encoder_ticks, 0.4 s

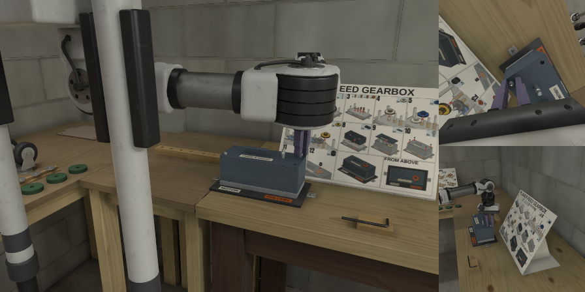R joints 91 89 -88 107 90 -92 -51, 624 -295 108, 0 1 -100, -92 39 0, 17. Torso joints 641. Base. Camera -237 -459 399, 86 41 -31, 42 -91 -1
3085,3058,1051,3265,3070,997,1464,17,641,0,0,2048

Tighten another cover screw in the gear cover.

3087,3065,1048,3270,3071,1002,1150,0,640,0,0,2048
